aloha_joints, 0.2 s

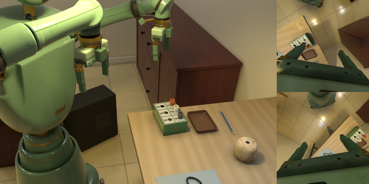R joints 131 24 -91 107 -98 113 -134, 408 -60 303, 0 0 -100, 0 100 0, 110. L joints 110 65 -79 109 150 -136 98, 460 340 250, 2 1 -100, -4 100 1, 110. Torso joints 260. Camera 888 -639 731, -41 74 -54, 88 48 0
[1.925, 1.136, -1.378, 1.899, 2.609, -2.367, 1.716, 1.00, 2.279, 0.419, -1.593, 1.860, -1.713, 1.976, -2.342, 1.00, 0.260]

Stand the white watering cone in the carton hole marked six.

[1.889, 1.084, -1.372, 1.914, 2.472, -2.289, 1.795, 0.64, 2.280, 0.420, -1.592, 1.861, -1.712, 1.977, -2.343, 1.00, 0.260]
